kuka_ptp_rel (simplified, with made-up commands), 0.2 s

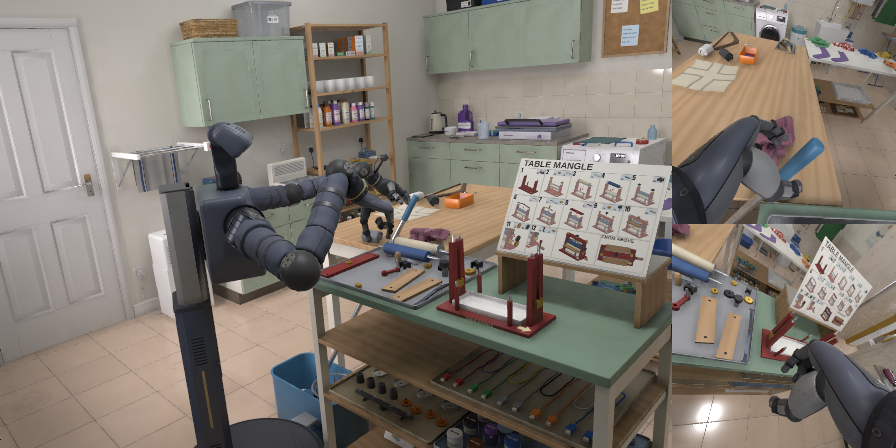R joints 55 79 -16 128 83 -98 41, 411 -346 264, 0 0 -100, 100 0 0, 25, tips 15 19 124, 15 74 126, 6 44 74, -10 40 66, -21 39 60. L joints 77 39 -57 54 62 -56 72, 795 342 175, 39 -57 -72, -71 -68 16, 62, tips 15 -8 124, 24 -85 125, 6 -85 125, -10 -40 66, -22 -39 60. Torso joints 662. Base. Camera -105 -1706 701, 27 93 -26, 95 -30 -8

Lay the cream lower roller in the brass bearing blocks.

R: PTP_REL {A1 0.02, A2 -0.05, A3 -0.03, A4 -0.02, A5 -0.04, A6 -0.03, A7 -0.01}
R: GRIP(24.2)
L: PTP_REL {A1 -0.66, A2 -1.64, A3 -0.24, A4 -1.58, A5 -0.82, A6 1.38, A7 0.26}
L: GRIP(62.4)
